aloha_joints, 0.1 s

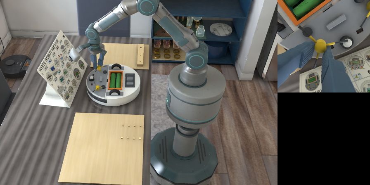R joints 10 40 91 2 50 37, 608 -95 885, 1 3 -100, 74 67 2, 20. Torso joints 129. Base. Camera 338 1475 2103, 0 -74 -67, -100 -2 2
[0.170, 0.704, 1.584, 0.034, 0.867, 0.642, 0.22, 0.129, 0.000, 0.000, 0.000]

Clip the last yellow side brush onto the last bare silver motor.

[0.221, 0.726, 1.582, 0.024, 0.841, 0.765, 0.00, 0.129, 0.000, 0.000, 0.000]
